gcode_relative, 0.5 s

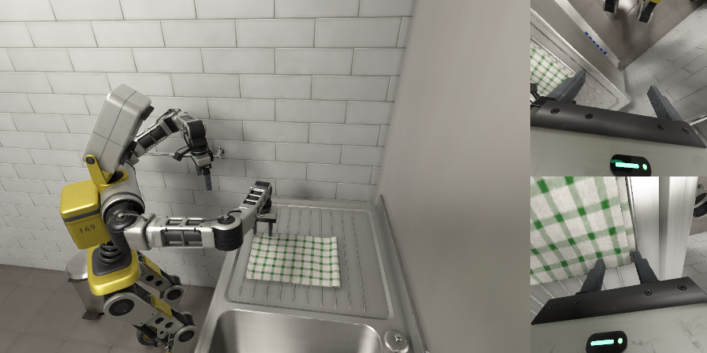R 505 -177 26, -2 2 -100, -81 58 3, 50. L 341 -14 237, 0 0 -100, 0 100 0, 110. Camera 126 -1003 881, 36 76 -54, 89 -45 -3

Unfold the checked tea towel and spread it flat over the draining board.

T1 G91 G1 X0.6 Y-0.3 Z-7.8 A0.1 B0.2 C0.0 S50.2
